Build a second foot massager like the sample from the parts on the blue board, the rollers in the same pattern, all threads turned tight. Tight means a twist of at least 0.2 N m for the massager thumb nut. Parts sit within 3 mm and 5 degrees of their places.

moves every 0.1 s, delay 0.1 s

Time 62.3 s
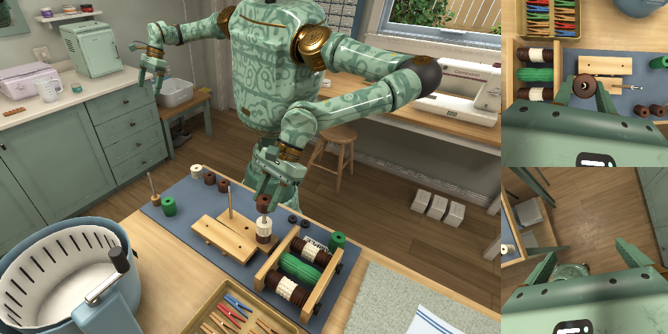C538 R397608520471590468427500568110e413575608 L507622373463587467433500574040e594554409

L500520501
L501523501
L500521500
L500515500
L500507501
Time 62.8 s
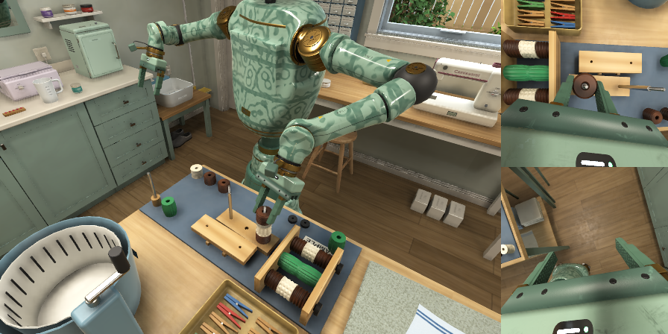C538 R397608520471590468427500568110e413575608 L507633373463587467433500574040e592557408

hold
hold
hold
L500500500500500500514
hold
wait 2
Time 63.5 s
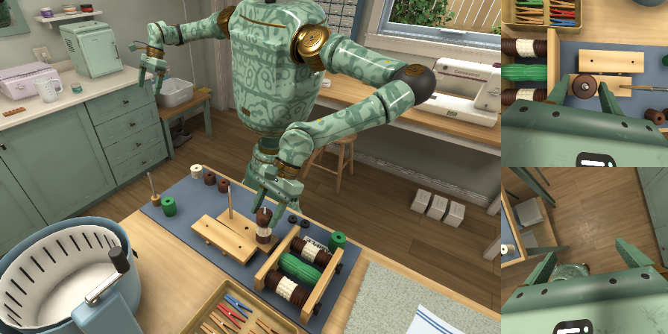C538 R397608520471590468427500568110e413575608 L507633373463587467433500574054e592558408

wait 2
L500481500
L500464501
L498459506500502500500
L493464513500504500503
L485480525500507500500
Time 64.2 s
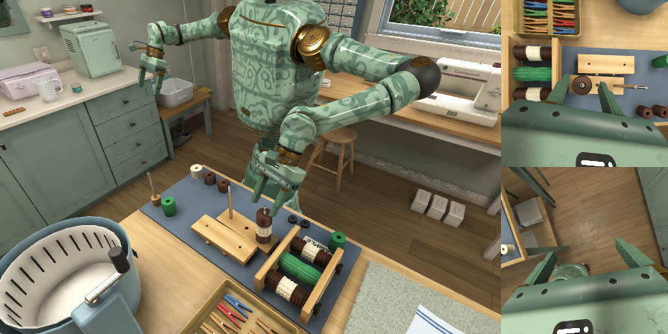C538 R397608520471590468427500568110e413575608 L506619375462587467435500576054e595553410

L479496537500510500500
L475508544500512500500
L474512546500513500500
L473513548500513500500
L474513548500513500500e475520489
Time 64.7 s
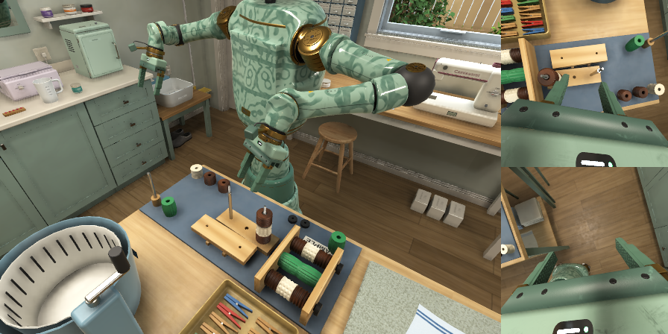C538 R397608520471590469427500568110e413575608 L494620396457587475451500587057e587561405

L474514548501513500500
L474514547500513500500
L475517546500512500500
L477520542500511500500
L483531531501509500500
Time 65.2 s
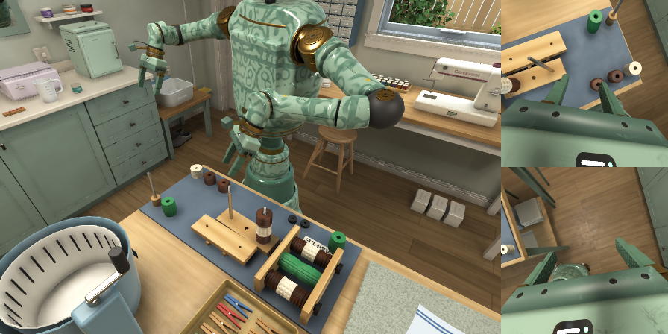C538 R397608520471590469427500568110e413575608 L479628421452587486473500596057e570575401

L490538518501505501500
L497536509500502501500
L500527503
L501514500
L501504499
